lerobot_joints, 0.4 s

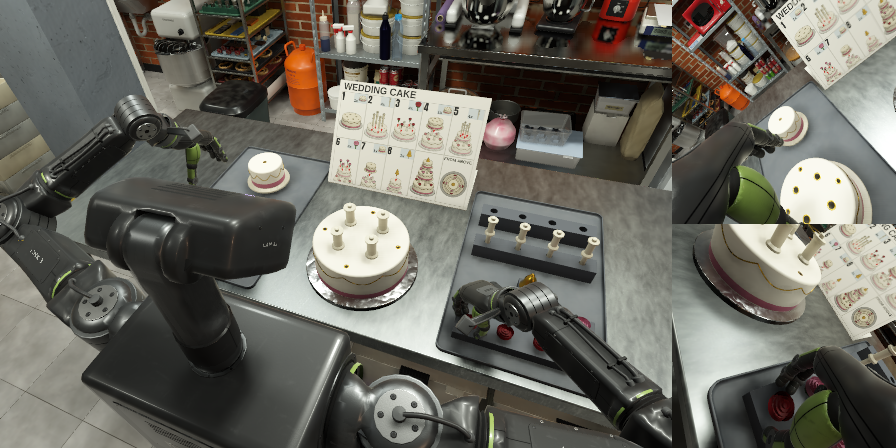R joints 99 86 -112 127 80 -42 3, 383 -281 47, 1 -1 -100, 76 64 0, 44, tips 15 17 124, 24 77 126, 6 76 125, -10 40 66, -21 39 59. L joints 97 77 -69 115 81 -86 37, 442 347 252, -1 0 -100, -100 1 1, 96, tips 15 12 123, 21 -106 124, 4 -106 125, -13 -107 122, -28 -104 102. Torso joints 444. Base. Camera -144 -253 826, 64 31 -70, 38 -92 -7
{"right_j1.pos": 98.7, "right_j2.pos": 85.8, "right_j3.pos": -112.2, "right_j4.pos": 126.9, "right_j5.pos": 79.9, "right_j6.pos": -41.7, "right_j7.pos": 2.6, "right_grip.pos": 46, "right_thumb_x.pos": 14.8, "right_thumb_y.pos": 17.5, "right_thumb_z.pos": 124.3, "right_index_x.pos": 23.8, "right_index_y.pos": 77.1, "right_index_z.pos": 125.8, "right_middle_x.pos": 6.4, "right_middle_y.pos": 75.9, "right_middle_z.pos": 125.0, "right_ring_x.pos": -9.7, "right_ring_y.pos": 39.9, "right_ring_z.pos": 65.9, "right_little_x.pos": -21.1, "right_little_y.pos": 39.1, "right_little_z.pos": 59.2, "left_j1.pos": 97.3, "left_j2.pos": 76.9, "left_j3.pos": -68.8, "left_j4.pos": 115.2, "left_j5.pos": 81.2, "left_j6.pos": -86.0, "left_j7.pos": 37.1, "left_grip.pos": 100, "left_thumb_x.pos": 15.1, "left_thumb_y.pos": 12.0, "left_thumb_z.pos": 123.1, "left_index_x.pos": 21.1, "left_index_y.pos": -105.6, "left_index_z.pos": 124.2, "left_middle_x.pos": 4.0, "left_middle_y.pos": -106.2, "left_middle_z.pos": 125.3, "left_ring_x.pos": -12.5, "left_ring_y.pos": -106.9, "left_ring_z.pos": 121.5, "left_little_x.pos": -28.1, "left_little_y.pos": -104.4, "left_little_z.pos": 102.2, "t1.pos": 444.3, "forward.pos": 0.0, "left.pos": 0.0, "turn_left.pos": 0.0}

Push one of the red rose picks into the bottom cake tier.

{"right_j1.pos": 98.7, "right_j2.pos": 85.7, "right_j3.pos": -112.2, "right_j4.pos": 126.9, "right_j5.pos": 79.9, "right_j6.pos": -41.7, "right_j7.pos": 2.6, "right_grip.pos": 19, "right_thumb_x.pos": 14.9, "right_thumb_y.pos": 30.8, "right_thumb_z.pos": 124.3, "right_index_x.pos": 23.8, "right_index_y.pos": 63.7, "right_index_z.pos": 125.6, "right_middle_x.pos": 6.4, "right_middle_y.pos": 62.8, "right_middle_z.pos": 125.0, "right_ring_x.pos": -9.8, "right_ring_y.pos": 40.3, "right_ring_z.pos": 65.7, "right_little_x.pos": -21.7, "right_little_y.pos": 39.0, "right_little_z.pos": 59.2, "left_j1.pos": 97.3, "left_j2.pos": 76.9, "left_j3.pos": -68.8, "left_j4.pos": 115.2, "left_j5.pos": 81.2, "left_j6.pos": -86.0, "left_j7.pos": 37.1, "left_grip.pos": 100, "left_thumb_x.pos": 15.1, "left_thumb_y.pos": 12.0, "left_thumb_z.pos": 123.1, "left_index_x.pos": 21.1, "left_index_y.pos": -105.6, "left_index_z.pos": 124.2, "left_middle_x.pos": 4.0, "left_middle_y.pos": -106.2, "left_middle_z.pos": 125.3, "left_ring_x.pos": -12.5, "left_ring_y.pos": -106.9, "left_ring_z.pos": 121.5, "left_little_x.pos": -28.1, "left_little_y.pos": -104.4, "left_little_z.pos": 102.2, "t1.pos": 444.3, "forward.pos": 0.0, "left.pos": 0.0, "turn_left.pos": 0.0}
